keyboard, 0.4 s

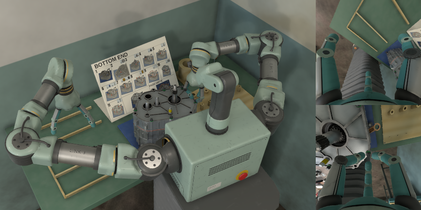R 173 1080 1146, 1 100 0, 98 -1 -17, 20, tips 0 -18 146, 15 9 146, -15 9 147. L -315 983 916, 0 100 0, -24 0 97, 142, tips 0 82 146, 71 -41 147, -71 -41 147. Base. Camera 1295, 0 70 71, 100 0 0

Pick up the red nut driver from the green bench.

R> d2 r3 w2
